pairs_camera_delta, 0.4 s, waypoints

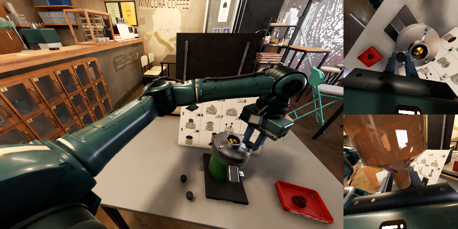R 479 85 255, -78 -36 51, 63 -45 64, 42. L 261 95 405, 0 82 57, -42 -52 75, 24. Base. Head 29 35. Camera 528, 0 -82 -57

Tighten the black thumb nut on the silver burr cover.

R: position x=+0 y=+0 z=+0 rotation rx=+0.0 ry=+0.0 rz=+0.0 grip=-10 | L: position x=+0 y=+0 z=+0 rotation rx=+0.0 ry=+10.7 rz=+7.4 grip=-9 | base forward=+0 left=+0 turn_left=+0.0 | head pan=-0.1 tilt=-0.1
